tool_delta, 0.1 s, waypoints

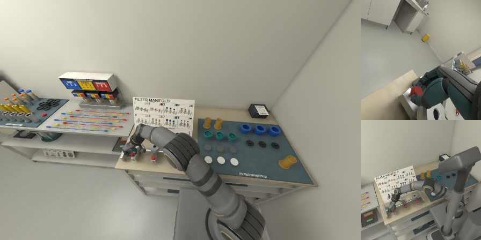R -287 662 345, 0 100 0, -99 0 -14, 18, tips 13 24 104, 18 54 105, 4 54 105. Base. Camera 1550, 0 73 69, 100 0 0

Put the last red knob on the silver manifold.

R499500514500500500485t500505499i499497499m500498500 B500501500
